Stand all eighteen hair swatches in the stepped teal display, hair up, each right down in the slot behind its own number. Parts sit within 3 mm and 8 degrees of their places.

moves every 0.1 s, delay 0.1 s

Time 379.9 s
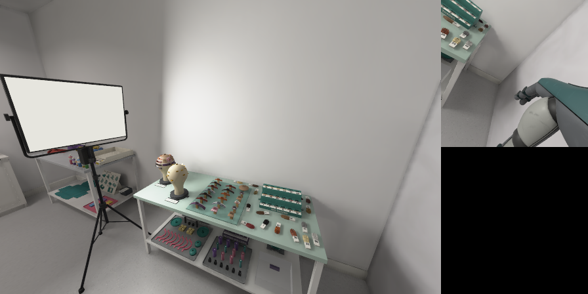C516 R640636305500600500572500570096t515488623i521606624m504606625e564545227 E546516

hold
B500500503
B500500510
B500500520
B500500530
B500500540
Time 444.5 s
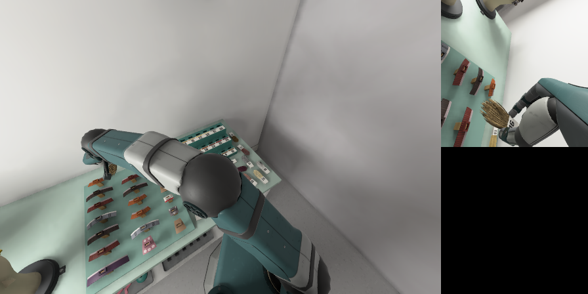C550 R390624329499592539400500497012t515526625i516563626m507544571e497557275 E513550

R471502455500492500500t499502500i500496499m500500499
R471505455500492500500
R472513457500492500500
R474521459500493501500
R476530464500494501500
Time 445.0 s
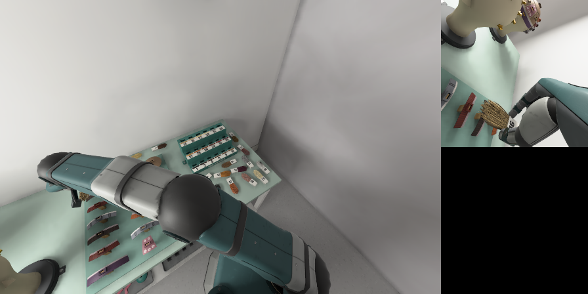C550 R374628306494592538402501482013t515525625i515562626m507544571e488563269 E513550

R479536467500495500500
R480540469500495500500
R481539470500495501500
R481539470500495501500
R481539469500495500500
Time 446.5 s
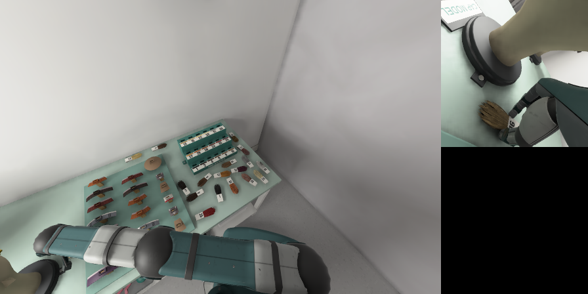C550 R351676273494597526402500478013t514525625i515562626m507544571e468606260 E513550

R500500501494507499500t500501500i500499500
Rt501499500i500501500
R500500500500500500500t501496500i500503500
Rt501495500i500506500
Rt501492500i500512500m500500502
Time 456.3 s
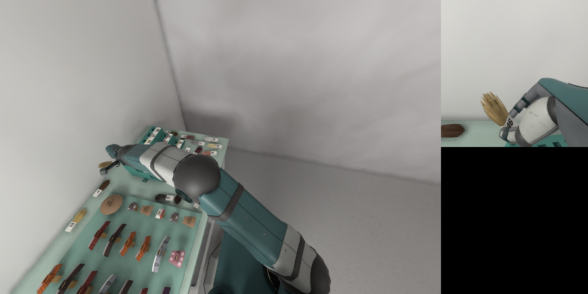C550 R380643349456590501439470573011t515527625i515562625m507544567e490570284 E513550

B436500503
B436500503
B438500503
B442500503
B449500502
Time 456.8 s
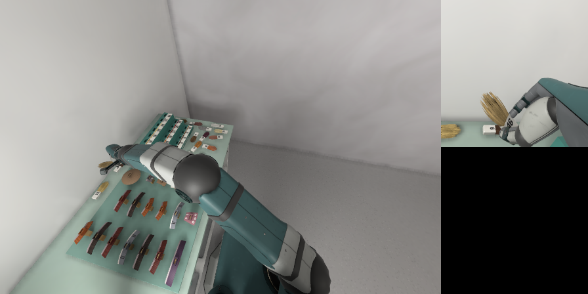C550 R380643349456590501439470573011t515527625i515562625m507544567e491570285 E513550

B458500502
B469500501
B481500501
hold
hold
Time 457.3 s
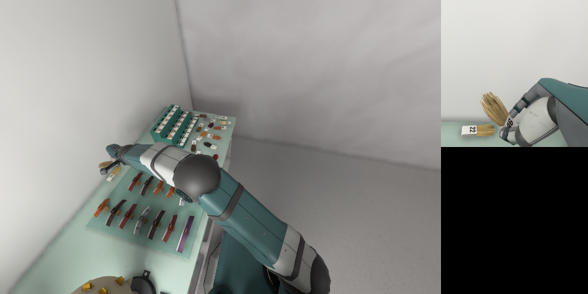C550 R380643349456590501439470573011t515527625i515562625m507544567e491570288 E513550

R502500503 B500500500
R507499515498504503500
R513499530496509506500
R519501545493514509500
R522500552491517513500
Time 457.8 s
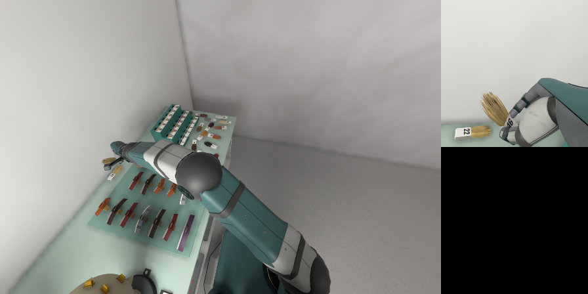C550 R384643358451587501448470580011t515527625i515562625m507544567e493571292 E513550

R524500555489519516500
R525501556489519518500t500507498
R525501555489519519500t500508498i501493498m500501499
R525501555489518520500t500509498i501492498m500501498
R525502556489517520500t500509498i501490497m500501498
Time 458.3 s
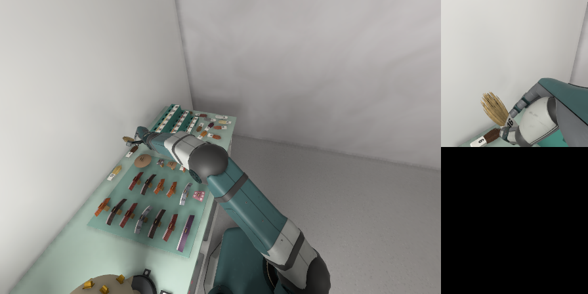C550 R395643387427568506487478597010t514528624i515563625m507544566e497578303 E513550

R525502557490517521500t501510498i502489497m500500498
R526502556491515520500t501511498m500500498
R525501554493513518500t501511497
R522501548495511514500
R517501539497508509500
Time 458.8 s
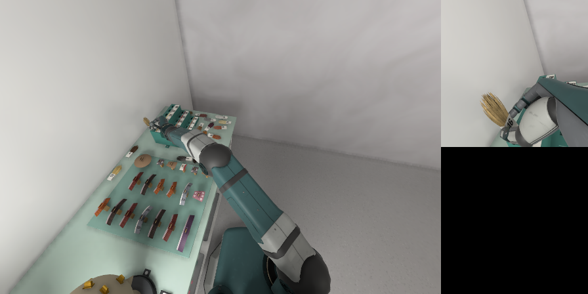C550 R407643417411541519520496598010t514528625i516562625m507545563e501594315 E513550

R511500522499504505500
R505500508
Rt501507499i500492498
R501500500500500500500t501505499i500495498m500500501
R501499500m500500502
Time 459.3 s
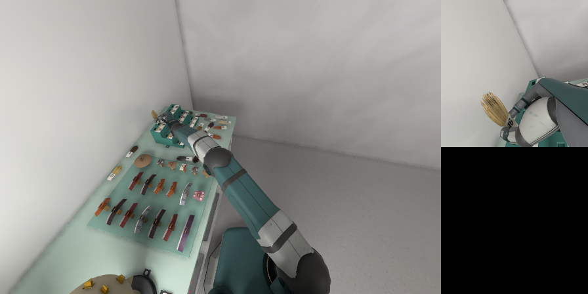C550 R411643425410536524525500597011t514528625i515562625m507545563e502599317 E513550

Ri501495499m500499503
hold
R500500501
R500500504
R500502506
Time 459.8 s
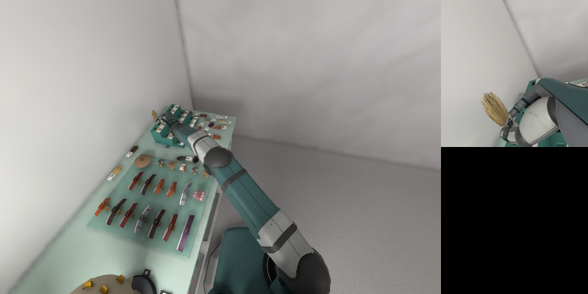C550 R411643425410536524525500597010t514528624i516563626m507544566e502600317 E513550

R500504505500500500500
R501506503
R501506501500500500500
R501505500
hold
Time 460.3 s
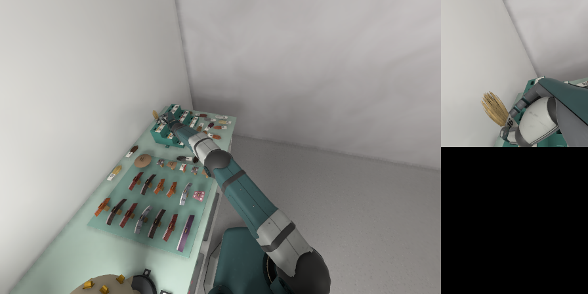C550 R411645427410536524526500597010t514528624i516563626m507544566e502604318 E513550

hold
hold
R500498500
R500495500
R500493500
R500492500
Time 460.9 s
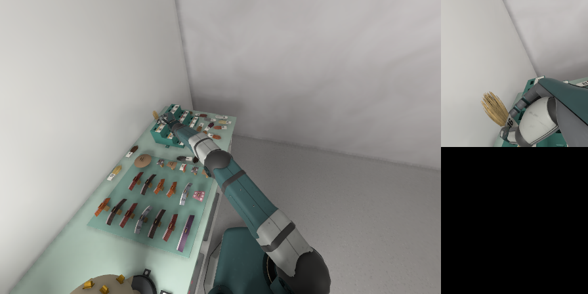C550 R411644427410536524526500597010t514528624i516563626m507544566e502603318 E513550

R500493500
R501494499
R501496499
hold
hold
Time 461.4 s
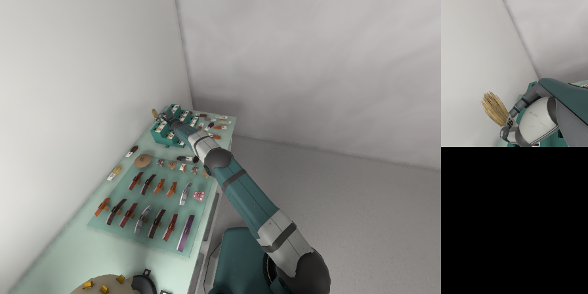C550 R411641427410536524526500597010t514528624i516563626m507544566e502601318 E513550

R500501500499500500500
R500503500498501501500
R500504499497501502500
R500505499497501502500
R501504499497501503500
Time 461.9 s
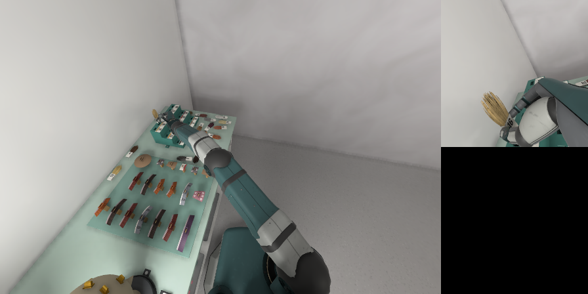C550 R411643427409535524527504596010t514528624i516563626m507544566e502602318 E513550

R501505499497501503500
R500506499
R500508499499500500500
R500507500
R501505500
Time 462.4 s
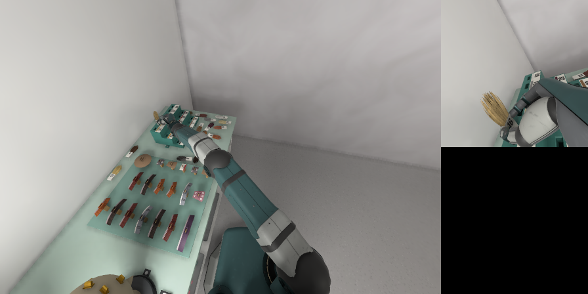C550 R411647426409533524528508596010t514528624i516563626m507544566e502603318 E513550

hold
Rt502505499m500500501
hold
hold
R500502500
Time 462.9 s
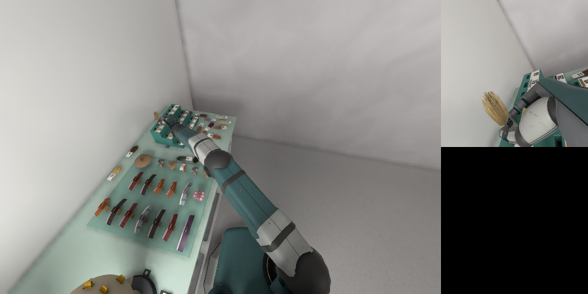C550 R411647426409533524528508596010t516528625i516563626m507544567e502604318 E513550

R500505500
R500506500
R500505500t500504500i500496499
Rt500501500i500499500
Rt500499500i500501500
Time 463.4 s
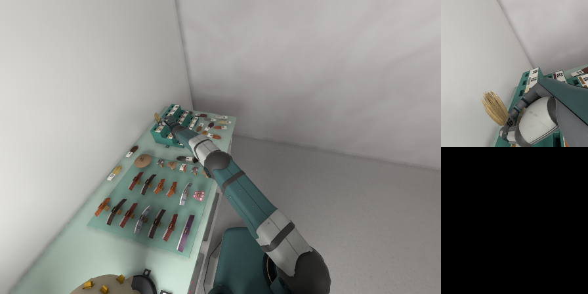C550 R411650426409533524528508596011t516527625i515563626m507544567e501606318 E513550

Rt500497500i500503500
Rt500495500i500505500
Ri500506500m500500502
Rt500499500m500498504
Rm500498504
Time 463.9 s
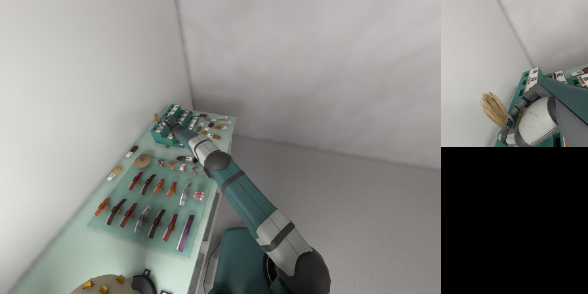C550 R411650426409533524528508596019t515523625i515570626m507543569e501606318 E513550

Rm499500505
hold
R501500499m500501502
R507498498m500501501
R514496496500501500500
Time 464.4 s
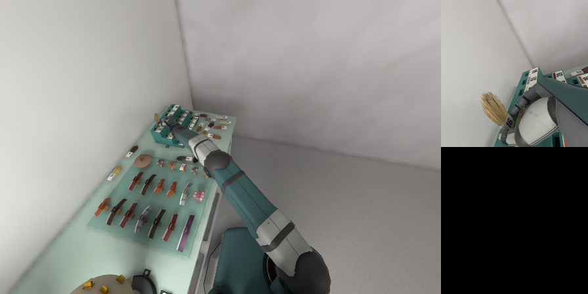C550 R412650426409533524528508596018t515523625i516571626m506543573e502603318 E513550

R517495495500501500500
R516495496500501500500
R510497498500501500500
hold
hold
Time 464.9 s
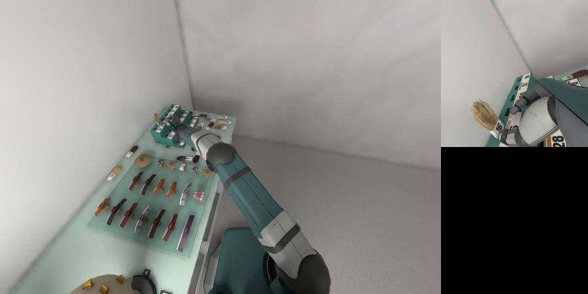C550 R418648424409533526530507595019t515523625i516571626m506543574e504594317 E513550

hold
B501500500
B507500500
B520500499
B534500498
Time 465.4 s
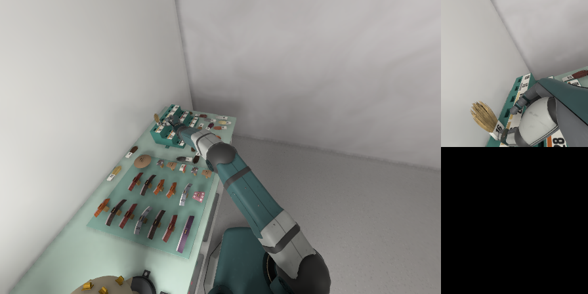C550 R418647425409533526530507595019t515523625i516571626m506543574e504594318 E513550

B546500498
B554500497
B559500497
B560500497
B558500497
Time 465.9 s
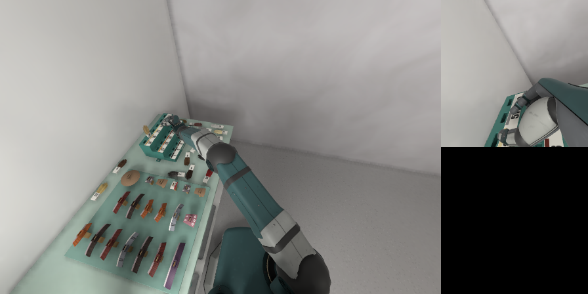C550 R418648424409533526530507595019t515523625i516571626m506543574e504594317 E513550

B552500497
B543500498
B530500499
B516500499
hold
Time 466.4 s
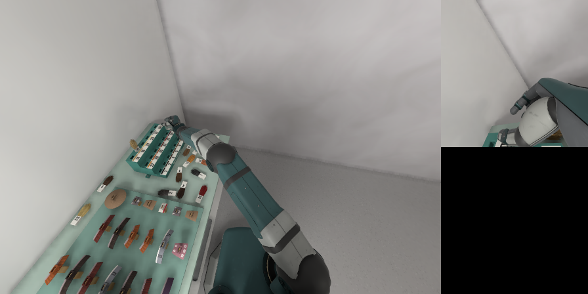C550 R418648424409533526530508595019t515523625i516571626m506543574e504594317 E513550

hold
hold
hold
hold
hold
R516503499501500494500
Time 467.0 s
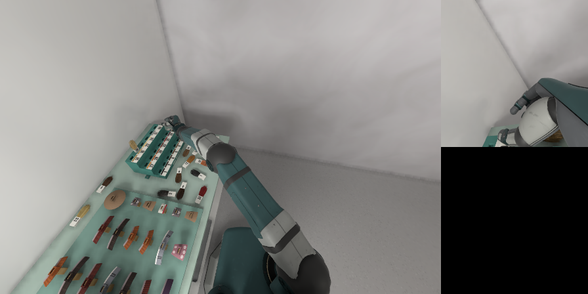C550 R418648424409533526530507595019t515523625i516571626m506543574e504594317 E513550

R532507498502499487500t500496500i500504500
R542509497503498481500t500493500i500507500
R545510498504496477500
R544510498503494474500
R542509498502492472500
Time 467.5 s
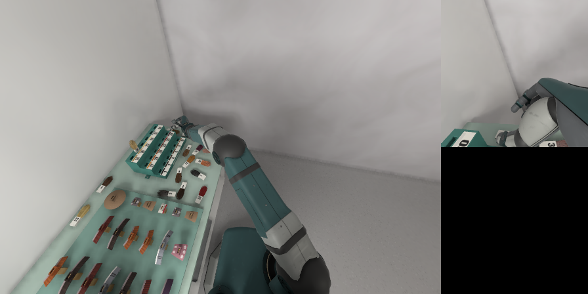C550 R438653423422558525526494596028t515517625i516577626m506543574e513581317 E513550

R540509499502491472500
R539509499501489473500
R538510499500488473500
R538509499500487474500
R540511499499486475500
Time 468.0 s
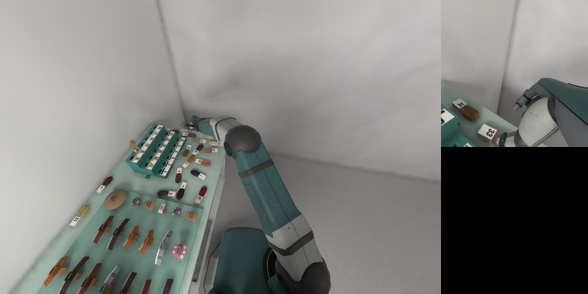C550 R460660422457589515500484599029t515517625i516578626m506543574e520575317 E513550

R542511499498485475500
R545512499497485476500
R547514499496486479500
R543513499496489484500
R537511499497493488500
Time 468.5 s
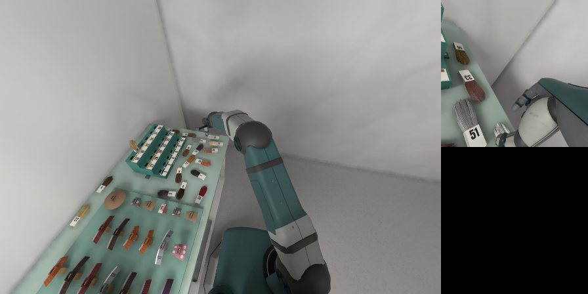C550 R485667420495600504470495595029t515517625i516578626m506543574e527574319 E513550

R522506499498496494500
R508502500
hold
R501500500500500500500
R501500500
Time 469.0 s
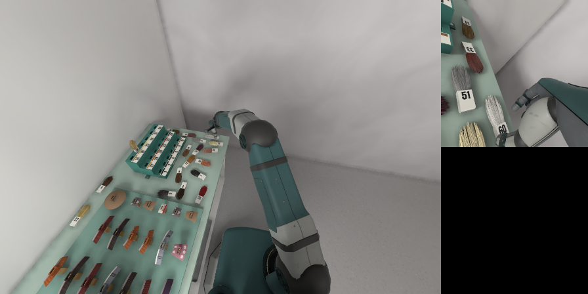C550 R493669420503600501465500594029t515517625i516578626m506543574e529574320 E513550

R500504500
R500508500
R500511500
R500511500
R500510500
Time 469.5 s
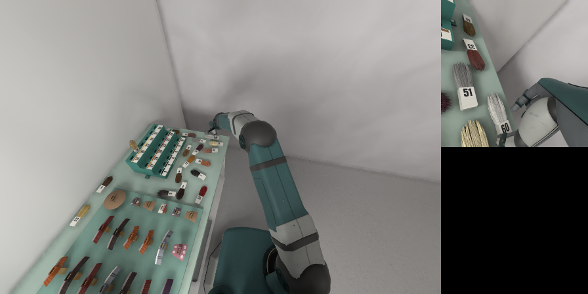C550 R493673420503600501465500594029t515517625i516578626m506543574e528576321 E513550

R500509500t500509499i500494499
R500506500
Ri500495500
Rt500504500i500496500
R500500500t500503500i500496500
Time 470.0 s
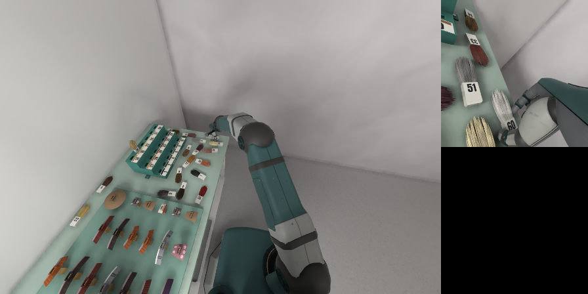C550 R493676420503600501465500594018t515524624i516572625m506543574e528577322 E513550

Rt500503500i500495500
Rt500504500
Ri500496500
Rt500504500i500495500
Rt499500500i500498500
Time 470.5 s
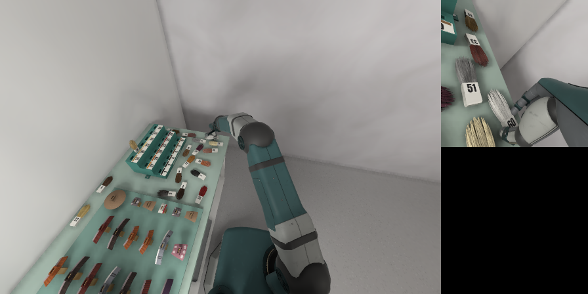C550 R493676420503600501465500594012t515528624i516568626m506543574e528577322 E513550

R500500500t500502499i500498499m500500499
R500495500t500504499i500496499m500500498
R499489499m500500497
R494485493500498500500
R488486485500497500500
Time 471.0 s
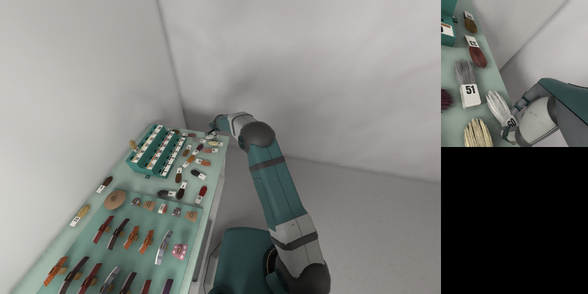C550 R493673420503600502464500593011t515529624i515567626m506544572e528574320 E513550

R478489474500495500500m500500499
R471492466500493500500
R467492462500493500500
R467493461499493500500
R466494461499492500500
